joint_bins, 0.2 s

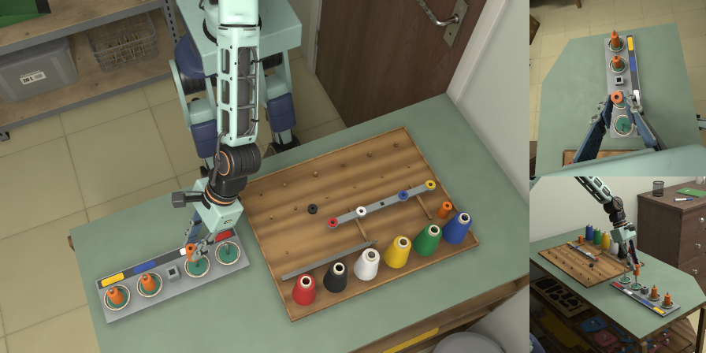R joints 10 38 -10 102 -34 32 -90, 528 -279 133, 8 -44 -89, -99 -17 0, 24. Torso joints 407. Base. Camera 993 -283 1221, -45 17 -87, 38 93 -2

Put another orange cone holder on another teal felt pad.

127 133 127 128 126 123 132 36 128 128 128 128
